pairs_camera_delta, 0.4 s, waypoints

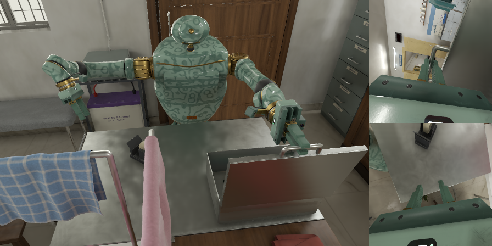R -410 -33 1032, 38 86 34, 2 36 -93, 40. L 272 55 584, 10 58 -81, 4 81 59, 10. Base. Camera 769, -3 -81 -59

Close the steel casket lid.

R: position x=+0 y=-1 z=+0 rotation rx=+0.2 ry=+0.1 rz=-0.3 | L: position x=+0 y=-4 z=-2 rotation rx=-0.1 ry=+0.1 rz=+0.4 grip=-3 | base forward=+0 left=+0 turn_left=+0.0
